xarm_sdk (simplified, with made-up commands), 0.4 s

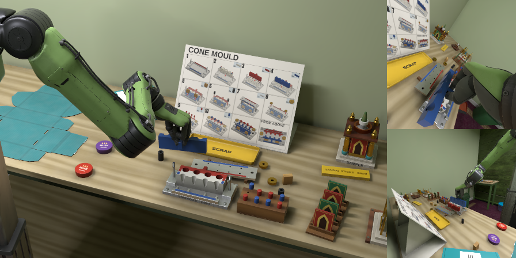R 313 -494 148, -8 -10 -99, -12 -99 11, 0, tips 17 37 124, 16 57 126, 6 45 63, -10 42 56. Base. Camera -1088 -610 1180, 82 4 -57, 6 -100 1
arm.set_servo_cartesian([312.9, -493.9, 147.9, 173.7, 3.8, -7.1])
arm.set_gripper_position(0)
arm.move_thumb(17.0, 36.9, 124.3)
arm.move_index(15.9, 57.2, 125.6)
arm.move_middle(6.4, 45.2, 63.3)
arm.move_ring(-10.0, 42.5, 56.1)
base.move(0.0, 0.0, 0.0)

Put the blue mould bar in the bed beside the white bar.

arm.set_servo_cartesian([313.1, -493.5, 148.6, 173.8, 3.8, -7.1])
arm.move_thumb(20.8, 68.1, 109.2)
arm.move_index(22.6, 25.3, 108.7)
arm.move_middle(6.4, 45.2, 63.2)
arm.move_ring(-9.9, 41.8, 56.7)
base.move(0.0, 0.0, -9.3)
